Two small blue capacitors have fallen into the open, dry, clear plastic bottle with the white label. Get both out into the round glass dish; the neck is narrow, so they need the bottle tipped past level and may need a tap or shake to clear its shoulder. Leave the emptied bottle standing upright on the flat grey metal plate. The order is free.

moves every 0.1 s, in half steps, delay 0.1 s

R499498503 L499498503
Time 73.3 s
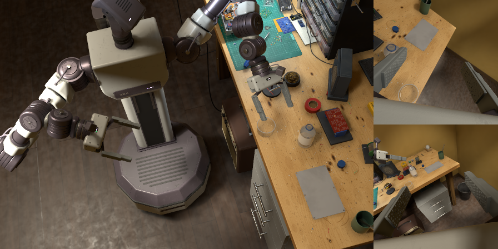C560 R436800410594529482481501402104e325819417 L552826446533561428415485449104e533763557

R499496503 L499500503
R499488503e500490500 Le510494493
R496478502e500480500 Le516490492
R496470502e500474500 Le520486490
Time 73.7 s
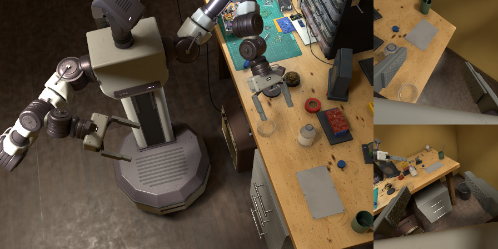C560 R436798410594529482481501402104e325817417 L552826446532561428415485449104e534762556

R499472503e500474500 Le520488490
R499476503 L496498502
Re500488500 Le508492494
hold
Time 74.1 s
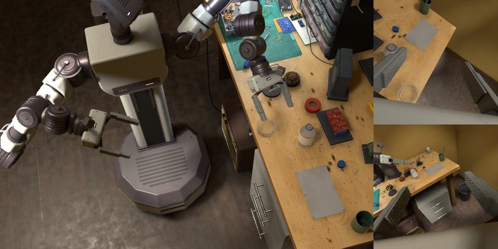C560 R436794410594529482481501402104e325812417 L552827446532561428415485449104e537760555

hold
hold
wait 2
L498500501
L495506498501502502500e503496492
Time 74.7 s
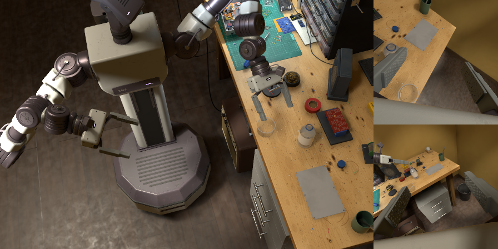C560 R436794410594529482481501402104e325812417 L552827446532561428415485449104e537760555

L490518494502506504500e504492485
L488530490503508505500e505488478
L487540487502510508500e507486470
L487548487502510508500e508484462
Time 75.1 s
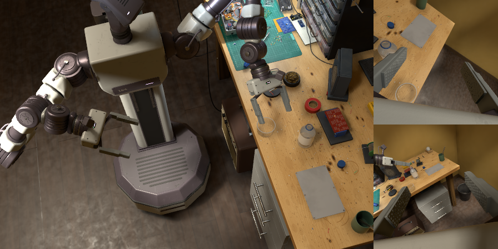C560 R436794410594529482481501402104e325812417 L550832443526564428413483453104e537758551

L488554490500510509500e507482456
L492556493500508509500e508482449
L502556499499508507500e510482444
L512554505e510484439
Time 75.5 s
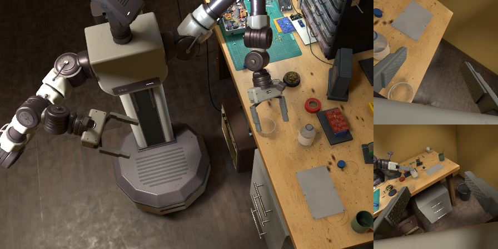C560 R436794410594529482481501402104e325812417 L548842441519565427412478458104e538755545

L524552513498502501500e510488435
L535544521496500496500e511492432
L544536530496498491500e511494432
L549528536496496488500e510498435
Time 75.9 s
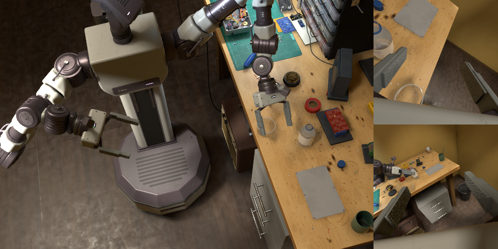C560 R436794410594529482481501402104e325812417 L554853444519564426411478459104e540752532

L553520541497494484500e511502437
L554510542497494481500e510506439
L552502541499496480500e508506445
L545496538502496481500e506506454
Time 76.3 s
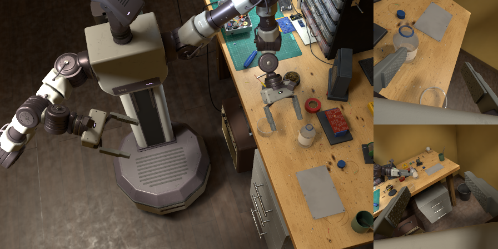C560 R436793410594529482481501402104e324812417 L567857453529560426411489456104e542753517

L539492534500496482500e506508462
L531490527501498484500e505508469
L519492520501500488500e504506476
L510494511e502504486
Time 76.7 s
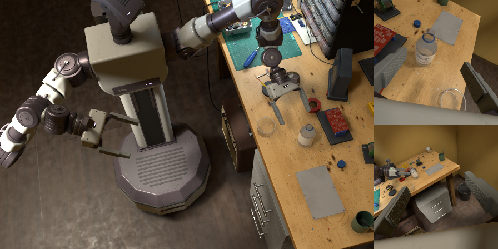C560 R436793410594529482481501402104e324812417 L573855459536558427411499455104e543754511

hold
hold
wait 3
L495496503
hold
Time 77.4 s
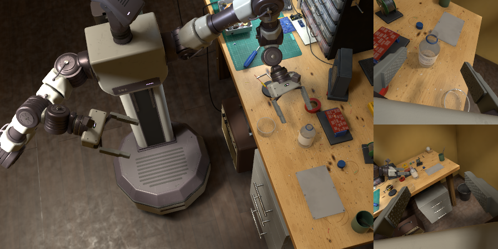C560 R436794410594529482481501402104e325812417 L574855459537558427411500455104e543754510

L495496503
hold
hold
hold
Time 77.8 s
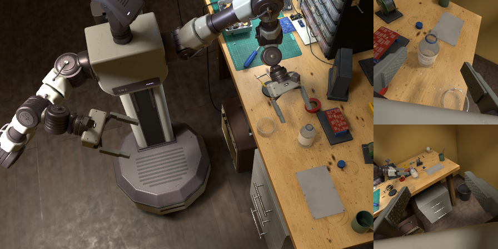C560 R436794410594529482481501402104e325812417 L573855459537558427411500455104e543754511

R496496502
R496492502
R497488504e502492499 Le509502500
R499484503e502488499 L498500501e516502501
R499480503e500482500 Le520502504
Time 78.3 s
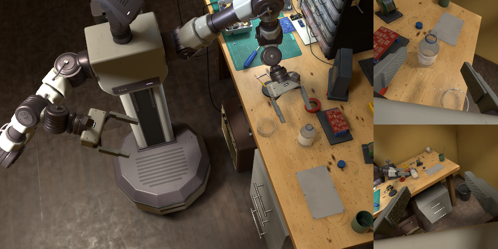C560 R436791410594529482481501402104e325810417 L573855459537557427411500455104e544754511

R499478503e500480500 Le520502504
R497472504e500476500 Le521500505
R496468502e502472499 Le521502507
R496464502e502468499 Le524502508
